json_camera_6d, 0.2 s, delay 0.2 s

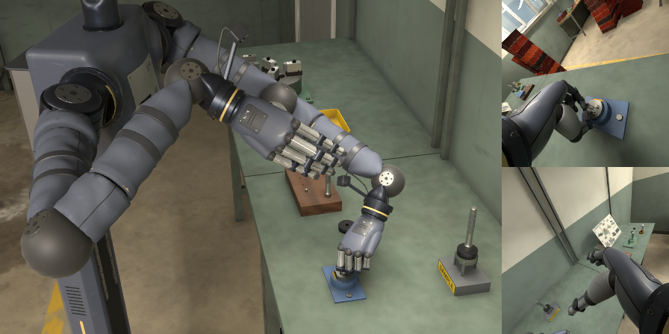R 105 -43 1042, 75 29 59, 46 42 -79, 96, tips 15 -12 123, 21 106 124, 4 106 125, -13 107 122, -28 104 102. L 221 236 1466, -1 89 45, 64 -34 69, 0, tips 18 -36 106, 19 -54 108, 6 -44 67, -10 -42 59, -21 -41 53. Base. Camera 1023, -5 -85 -53
{"right": {"position": [0.105, -0.043, 1.042], "rotation": [0.478, -0.859, -0.181, 0.456, 0.419, -0.785], "gripper": 0.096, "thumb": [0.015, -0.012, 0.123], "index": [0.021, 0.106, 0.124], "middle": [0.004, 0.106, 0.125], "ring": [-0.013, 0.107, 0.122], "little": [-0.028, 0.104, 0.102]}, "left": {"position": [0.221, 0.236, 1.466], "rotation": [-0.770, -0.292, 0.567, 0.638, -0.341, 0.691], "gripper": 0.000, "thumb": [0.018, -0.036, 0.106], "index": [0.019, -0.054, 0.108], "middle": [0.006, -0.044, 0.067], "ring": [-0.010, -0.042, 0.059], "little": [-0.021, -0.041, 0.053]}, "base": [0.000, 0.000, 0.000]}

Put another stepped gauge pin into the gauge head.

{"right": {"position": [0.105, -0.043, 1.042], "rotation": [0.478, -0.859, -0.181, 0.456, 0.419, -0.785], "gripper": 0.096, "thumb": [0.015, -0.012, 0.123], "index": [0.021, 0.106, 0.124], "middle": [0.004, 0.106, 0.125], "ring": [-0.013, 0.107, 0.122], "little": [-0.028, 0.104, 0.102]}, "left": {"position": [0.221, 0.242, 1.469], "rotation": [-0.770, -0.290, 0.568, 0.638, -0.342, 0.690], "gripper": 0.000, "thumb": [0.018, -0.039, 0.105], "index": [0.019, -0.051, 0.107], "middle": [0.006, -0.044, 0.067], "ring": [-0.010, -0.042, 0.059], "little": [-0.021, -0.041, 0.053]}, "base": [0.000, 0.000, 0.000]}
